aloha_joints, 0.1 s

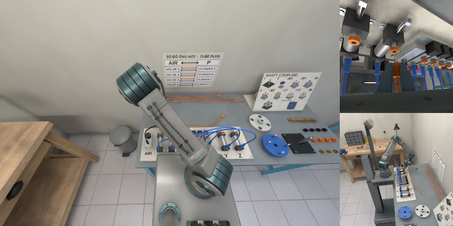R joints -56 47 -32 112 14 72 157, 336 147 110, -57 -42 -71, 59 -81 0, 12. Torso joints 609. Base. Head 0 54. Camera -4 150 760, 58 0 -81, 0 -100 0
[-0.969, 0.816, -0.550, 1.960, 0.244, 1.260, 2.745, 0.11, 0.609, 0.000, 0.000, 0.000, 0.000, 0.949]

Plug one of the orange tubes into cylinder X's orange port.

[-0.968, 0.830, -0.545, 1.953, 0.246, 1.268, 2.747, 0.00, 0.609, 0.000, 0.000, 0.000, 0.000, 0.948]
